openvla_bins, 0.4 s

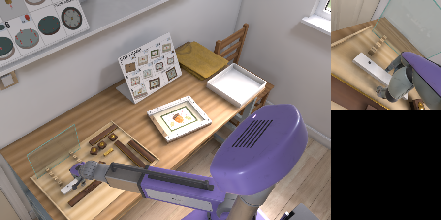R -419 342 1514, -6 68 73, -74 -52 42, 21, tips 15 20 122, 15 75 123, 6 36 87, -9 32 79, -19 33 71. Base. Camera 1390, 6 -68 -73

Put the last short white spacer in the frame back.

134 117 117 128 128 128 57 128 128 128 128 128 128 128 128 128 128 128 128 128 128 128 128 128 128
